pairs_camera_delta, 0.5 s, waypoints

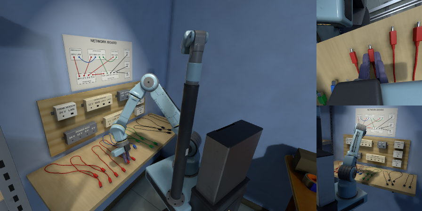R -183 322 862, 27 96 8, -64 24 -73, 11. Base. Camera 1496, 6 -93 -36

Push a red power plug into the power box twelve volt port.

position x=-31 y=-54 z=-31 rotation rx=-2.1 ry=+35.7 rz=+13.7 grip=-11 | base forward=+0 left=+0 turn_left=+0.0
